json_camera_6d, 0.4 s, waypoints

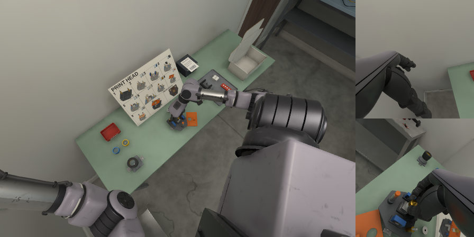R 3 -6 886, 1 37 93, -71 66 -25, 11, tips 14 33 124, 21 58 125, 5 59 125, -11 40 59, -27 38 54. L -465 162 382, 0 37 93, 92 37 -15, 96, tips 15 12 123, 26 -105 124, 5 -106 125, -16 -106 122, -40 -102 103. Base. Head -66 68. Camera 1764, 0 -38 -93
{"right": {"position": [0.003, -0.006, 0.886], "rotation": [0.706, 0.654, -0.270, -0.708, 0.659, -0.254], "gripper": 0.011, "thumb": [0.014, 0.033, 0.124], "index": [0.021, 0.058, 0.125], "middle": [0.005, 0.059, 0.125], "ring": [-0.011, 0.040, 0.059], "little": [-0.027, 0.038, 0.054]}, "left": {"position": [-0.465, 0.162, 0.382], "rotation": [0.402, -0.849, 0.343, 0.916, 0.372, -0.151], "gripper": 0.096, "thumb": [0.015, 0.012, 0.123], "index": [0.026, -0.105, 0.124], "middle": [0.005, -0.106, 0.125], "ring": [-0.016, -0.106, 0.122], "little": [-0.040, -0.102, 0.103]}, "base": [0.000, 0.000, 0.000], "head": [-1.158, 1.185]}

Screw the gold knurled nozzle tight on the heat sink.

{"right": {"position": [0.003, -0.005, 0.887], "rotation": [-0.097, 0.924, -0.370, -0.995, -0.088, 0.041], "gripper": 0.000, "thumb": [0.016, 0.049, 0.119], "index": [0.020, 0.050, 0.122], "middle": [0.005, 0.051, 0.121], "ring": [-0.012, 0.042, 0.056], "little": [-0.027, 0.039, 0.052]}, "left": {"position": [-0.465, 0.162, 0.382], "rotation": [0.402, -0.849, 0.344, 0.916, 0.372, -0.151], "gripper": 0.096, "thumb": [0.015, 0.012, 0.123], "index": [0.026, -0.105, 0.124], "middle": [0.005, -0.106, 0.125], "ring": [-0.016, -0.106, 0.122], "little": [-0.040, -0.102, 0.103]}, "base": [0.000, 0.000, 0.000], "head": [-1.155, 1.186]}
